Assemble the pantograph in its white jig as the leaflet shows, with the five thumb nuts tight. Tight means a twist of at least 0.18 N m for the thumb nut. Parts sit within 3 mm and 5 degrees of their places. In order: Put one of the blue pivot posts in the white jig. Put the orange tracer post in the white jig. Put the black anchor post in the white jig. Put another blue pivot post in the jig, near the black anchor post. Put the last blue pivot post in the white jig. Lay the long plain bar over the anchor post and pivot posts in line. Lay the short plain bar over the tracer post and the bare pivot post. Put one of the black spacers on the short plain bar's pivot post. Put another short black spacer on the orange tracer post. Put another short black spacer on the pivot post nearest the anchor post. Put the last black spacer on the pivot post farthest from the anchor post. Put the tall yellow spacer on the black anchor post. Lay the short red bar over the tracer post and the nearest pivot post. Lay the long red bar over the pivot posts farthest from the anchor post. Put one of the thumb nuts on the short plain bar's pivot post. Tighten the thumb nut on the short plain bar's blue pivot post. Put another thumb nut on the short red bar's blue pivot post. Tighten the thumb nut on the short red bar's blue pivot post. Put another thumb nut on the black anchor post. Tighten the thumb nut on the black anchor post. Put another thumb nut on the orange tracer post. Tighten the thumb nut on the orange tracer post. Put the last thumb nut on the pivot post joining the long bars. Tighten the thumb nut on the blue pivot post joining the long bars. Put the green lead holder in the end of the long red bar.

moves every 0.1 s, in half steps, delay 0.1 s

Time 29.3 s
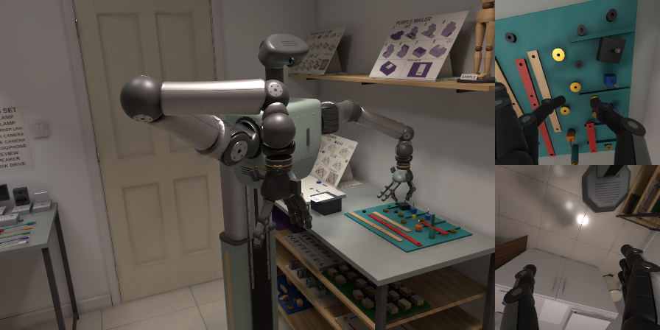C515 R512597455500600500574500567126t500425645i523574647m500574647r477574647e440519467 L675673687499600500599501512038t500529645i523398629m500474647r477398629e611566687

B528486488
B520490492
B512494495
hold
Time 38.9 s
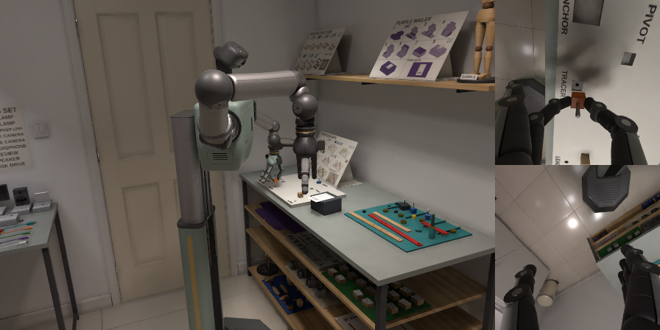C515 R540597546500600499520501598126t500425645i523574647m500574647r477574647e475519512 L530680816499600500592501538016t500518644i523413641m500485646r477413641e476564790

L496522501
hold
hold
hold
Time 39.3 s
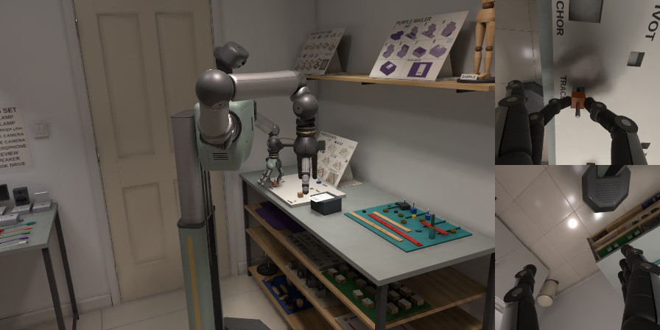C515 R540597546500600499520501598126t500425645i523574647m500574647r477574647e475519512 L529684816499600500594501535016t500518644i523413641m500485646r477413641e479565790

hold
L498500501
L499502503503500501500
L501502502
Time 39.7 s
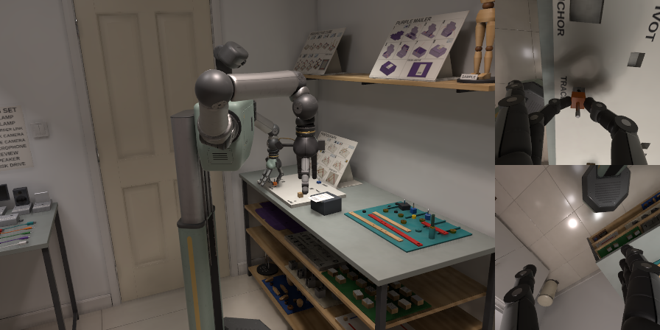C515 R540597546500600499520501598126t500425645i523574647m500574647r477574647e475519512 L529685816498600500594501535016t500518644i523413641m500485646r477413641e479565790

L498502501
L498504501
L497506499
L497508499
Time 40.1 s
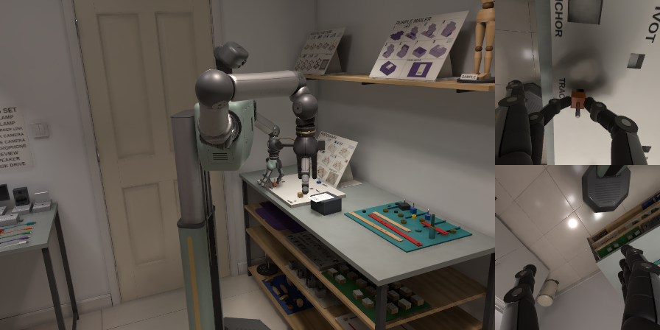C515 R540597546500600499520501598126t500425645i523574647m500574647r477574647e475519512 L530686817498600501594501535016t500518644i523413641m500485646r477413641e480565790

L497510499
L497506499
L497504499
L497502499
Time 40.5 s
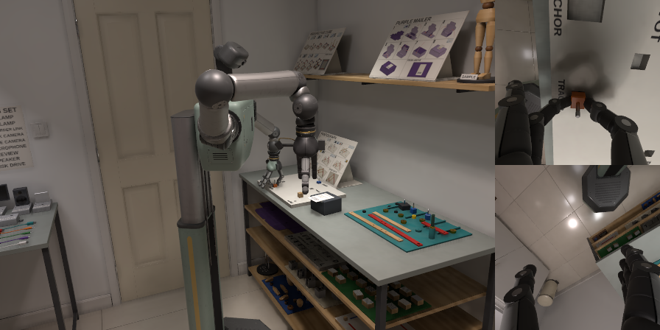C515 R540597546500600499520501598126t500425645i523574647m500574647r477574647e475519512 L529688817498600501594501535016t500518644i523413641m500485646r477413641e481566790

L499502498
hold
hold
hold
Lt500490497m500515495
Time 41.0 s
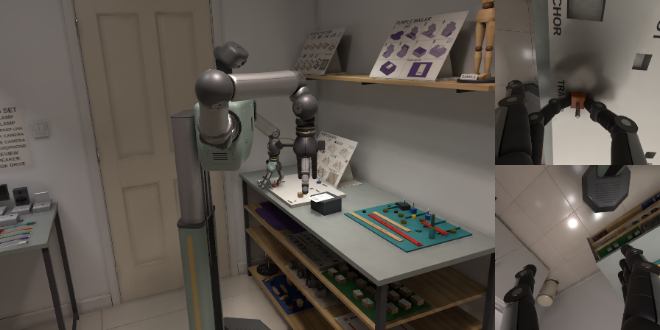C515 R540597546500600499520501598126t500425645i523574647m500574647r477574647e475519512 L529689817498600501594502535016t500518644i523413641m500485646r477413641e482566790

Lt500501500i500499500m500501500r500499500
Lm500499500
Lt500501500
Lt500501500m500500499
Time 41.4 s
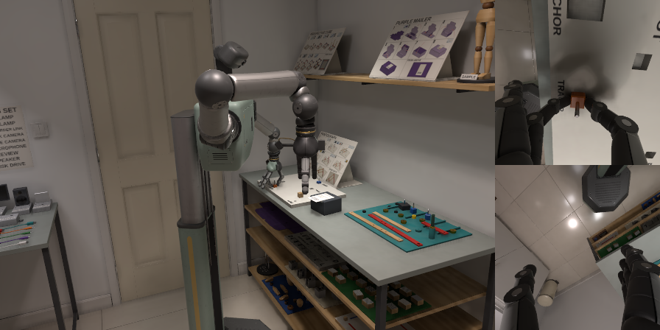C515 R540597546500600499520501598126t500425645i523574647m500574647r477574647e475519512 L529689817498600501594501535020t500520645i523413641m500482647r477413641e482566790

Li500501501r500501501
Lt500503499m500498499
Lt500507500i500495497m500493500r500495497
Lt500507500i500492494m500492500r500492494
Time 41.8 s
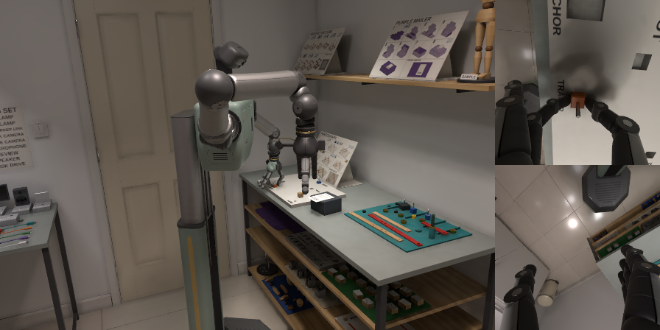C515 R540597546500600499520501598126t500425645i523574647m500574647r477574647e475519512 L529689817498600501594501535025t500522644i523412641m500480646r477412641e482566790

Lt500505500i500490493m500494500r500490493
Lt500502500i500494495m500498500r500494495
Li500489491r500489491
L497490499t500502500m500498500
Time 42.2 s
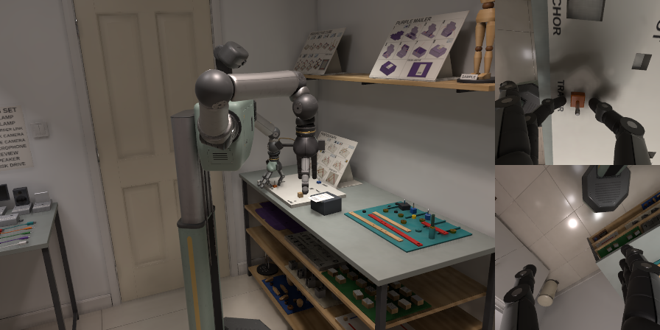C515 R540597546500600499520501598126t500425645i523574647m500574647r477574647e475519512 L529689817498600501594501535034t500527644i523406637m500475646r477406637e482566790

L497476499e485498499
L497458499r500496496e477498499
L497442499
L497440499r500499499
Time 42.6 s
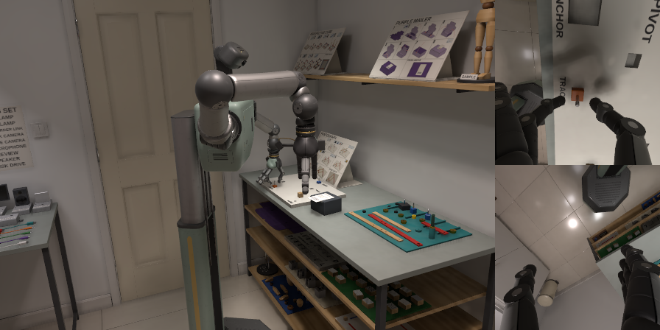C515 R540597546500600499520501598126t500425645i523574647m500574647r477574647e475520512 L529682817498600501594501535038t500528644i523398630m500473646r477399631e479565790

L497448499
L497464499r500497498
L498484501r500496497
Lr500498498
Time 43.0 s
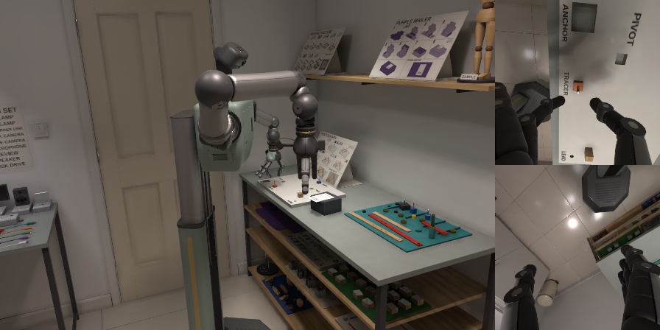C515 R540597546500600499520501598126t500425645i523574647m500574647r477574647e475520512 L529673817498600501594501535038t500529644i523398629m500473646r477399630e474562789

hold
Lr500499499
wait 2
L497498497
hold
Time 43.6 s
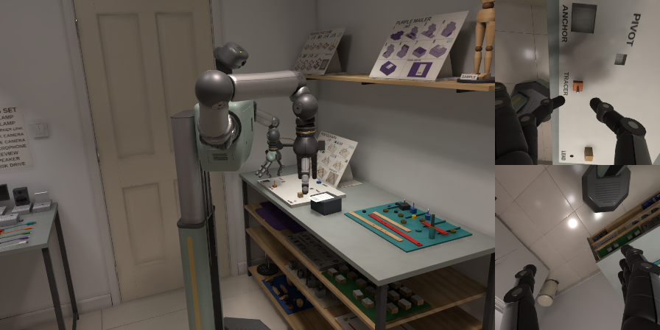C515 R540597546500600499520501598126t500425645i523574647m500574647r477574647e475520512 L529673817498600501594501535038t500529644i523398629m500473646r477399630e474562789

hold
hold
B501500497
B503501489
B507501476
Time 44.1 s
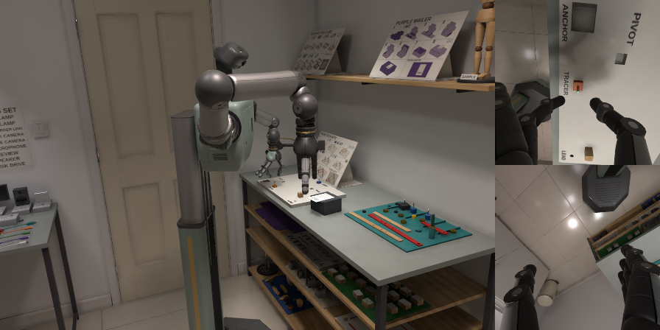C515 R539597545500600499520501598126t500425645i523574647m500574647r477574647e474520512 L530673816498600501594501535038t500529644i523398629m500473646r477399630e476562789

B511502463
B515502452
B518503443
B520503434
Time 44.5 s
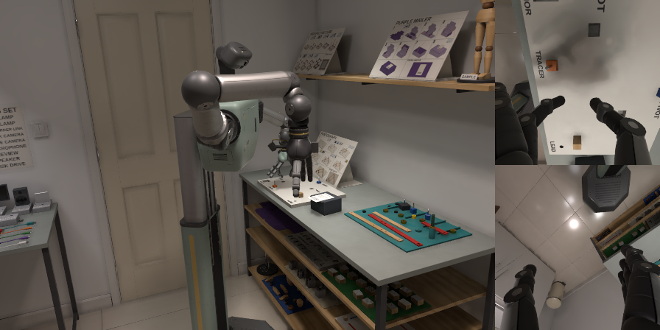C515 R531597537500600499532501595126t500425645i523574647m500574647r477574647e461520511 L555673807498600501597501523038t500529644i523398629m500473646r477398630e501562786

B522503428
B522503426
B523503423
B523503424
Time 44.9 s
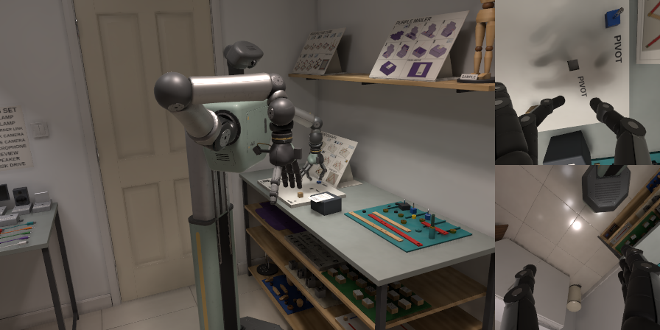C515 R515597524500600500552501586126t500425645i523574647m500574647r477574647e440520515 L597673782498600502600502502038t500529644i523398629m500473646r477399630e541562773

B522502428
B520502433
B518502440
B515503450
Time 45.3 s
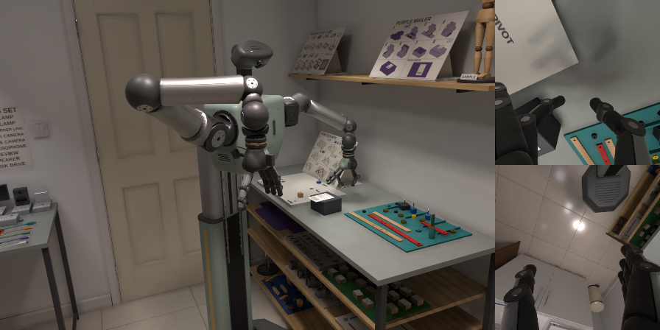C515 R497597514500600500568501573126t500425645i523574647m500574647r477574647e422520521 L631673750499600502598502481038t500529644i523398629m500473646r477399630e572562754

B512502461
R497498503 B508501474
B504501486
hold
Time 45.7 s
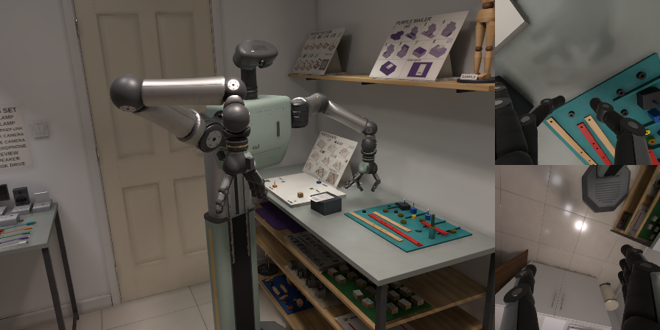C515 R488597512500600500575501566126t500425645i523574647m500574647r477574647e415520524 L645673732499600502596502471038t500529644i523398629m500473646r477399630e584562745

hold
hold
hold
hold
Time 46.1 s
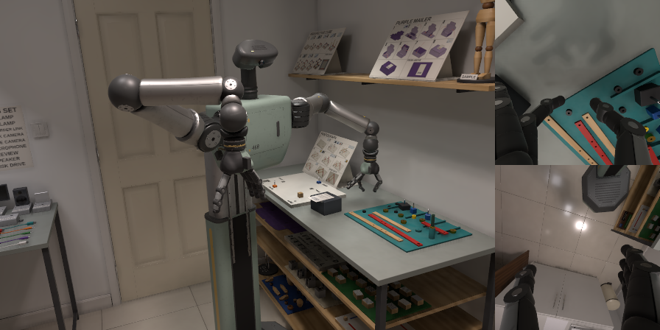C515 R486597512500600500576501565126t500425645i523574647m500574647r477574647e415520525 L645673732499600502595501470038t500529644i523398629m500473646r477399630e585562744

hold
R496504501 L496496501
R496514501e500516500 Le494510502
R496524501e500526500 Le491520505
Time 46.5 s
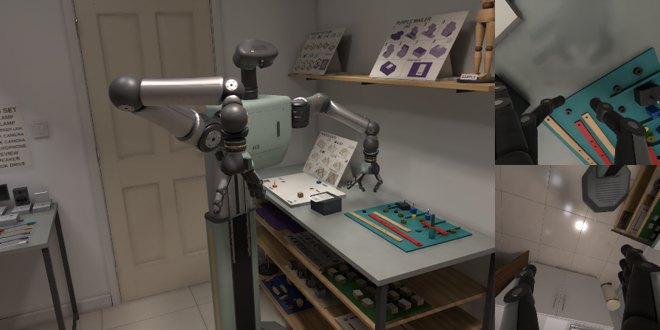C515 R487598512499600500576501565126t500425645i523574647m500574647r477574647e415521525 L645673731499600502595502470038t500529644i523398629m500473646r477398630e584562744

R496528501e501532502 Le489526506
R497530499e501532502 Le489526506
R496534499e500536500 Le491528503
R496532501e500534500 Le492524503
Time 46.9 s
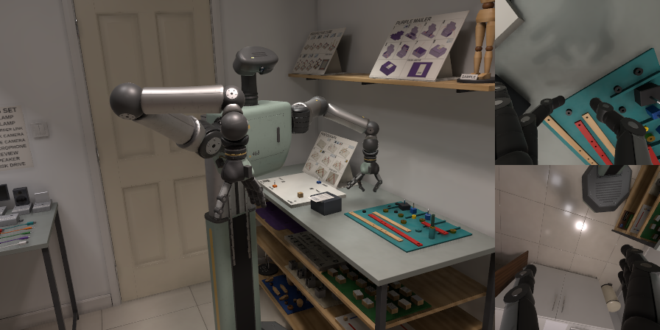C515 R487604512499600500576501565126t500425645i523574647m500574647r477574647e415526525 L645673731499600502595501470038t500529644i523398629m500473646r477398630e583567745

R496528501e500530500 Le494522502
R496522501e500522500 L498500501e496518501
R498512501e500512500 Le498510501
hold
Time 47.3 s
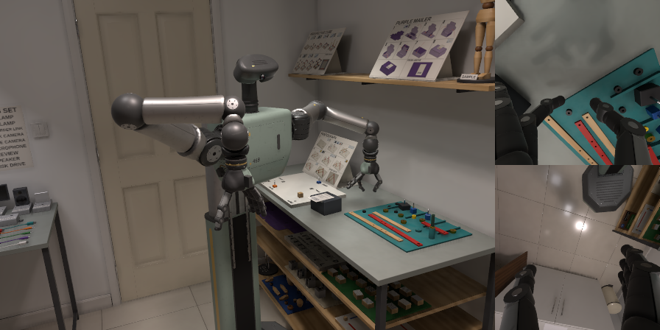C515 R487610512499600500576501565126t500425645i523574647m500574647r477574647e415533525 L645673731499600502595501470038t500529644i523398629m500473646r477398630e581572746

hold
hold
hold
L526486489500492500500t500504500m500497500e527488487
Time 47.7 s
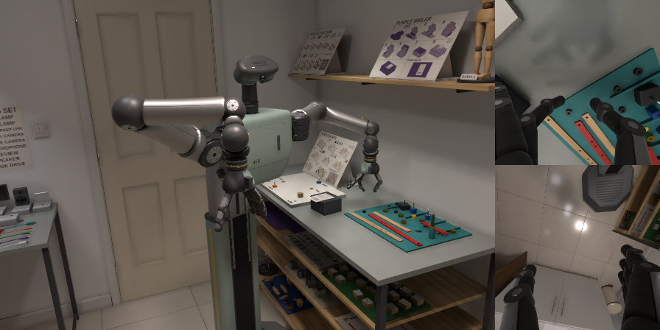C515 R487611512499600500576501565126t500425645i523574647m500574647r477574647e415533525 L645673731499600502595501470038t500529644i523398629m500473646r477398630e581572746

L558478477500482500500t500507500m500493500e558476470
L582484467500474500500t500510500m500490500e580484455
L595494462500470500500e584508449
L601500460499470498500e586526440
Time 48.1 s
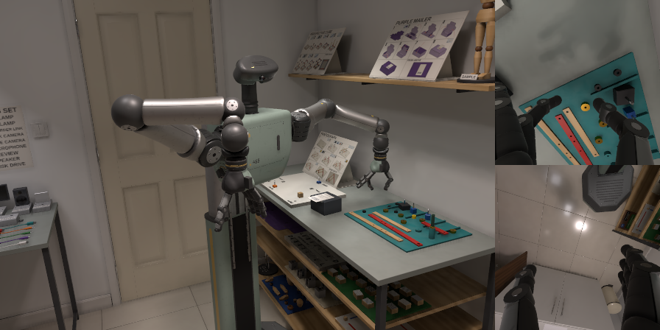C515 R487611512499600500576501565126t500425645i523574647m500574647r477574647e415533525 L662670725499600502599501488054t500536645i523398629m500465646r477398630e596570737

L599502461499470498500m500498500e584530434
L589512464499472498500
L576522469499476498500
L550530479501484497500
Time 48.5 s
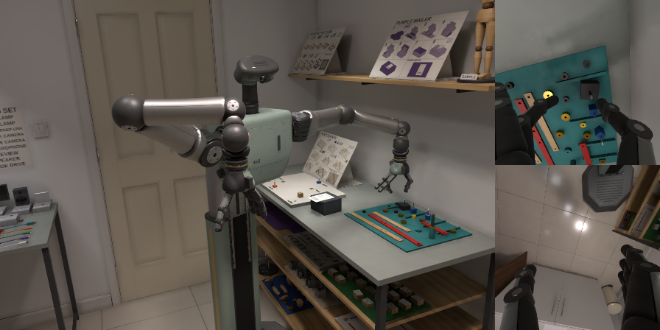C515 R487611512499600500576501565126t500425645i523574647m500574647r477574647e415533525 L682673717499600500600501508058t500539644i523398629m500463646r477398630e613577721

L522534491
L504522501
hold
hold
